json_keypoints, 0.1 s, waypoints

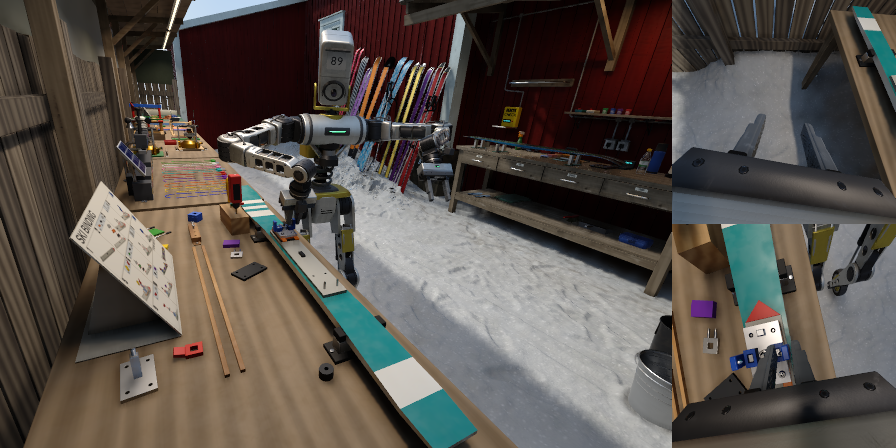R 380 -286 120, -41 -1 -91, -3 100 0, 21. L 575 171 224, 62 -18 -76, -28 -96 0, 50. Base. Camera 1368 -633 515, -83 43 -36, 44 90 6
{"right": {"points": [428.5, -284.3, 230.0, 380.1, -306.4, 120.5, 379.0, -265.8, 120.3]}, "left": {"points": [500.5, 192.3, 315.9, 565.0, 137.2, 224.1, 584.5, 204.5, 224.2]}, "base": [0.0, 0.0, 0.000]}

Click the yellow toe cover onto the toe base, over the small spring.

{"right": {"points": [428.2, -284.4, 239.9, 379.9, -306.3, 130.4, 378.8, -265.7, 130.2]}, "left": {"points": [500.2, 193.6, 316.0, 564.3, 137.9, 224.3, 584.4, 205.0, 224.3]}, "base": [0.5, 0.0, -0.001]}
